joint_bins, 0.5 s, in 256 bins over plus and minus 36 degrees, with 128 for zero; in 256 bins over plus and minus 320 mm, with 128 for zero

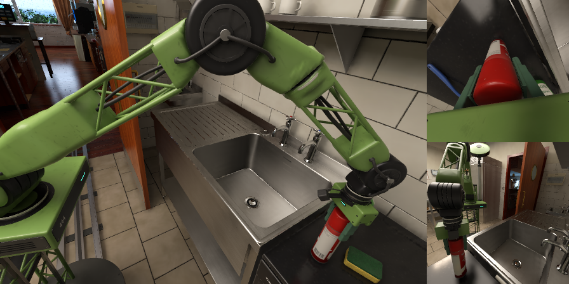R joints 16 52 77 0 51 -9, 984 -263 107, 0 0 -100, 11 99 0, 56. Torso joints 733. Base. Camera 500 -537 622, 23 82 -52, 97 -23 7

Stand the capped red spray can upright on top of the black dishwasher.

128 130 129 128 125 128 113 128 128 128 128
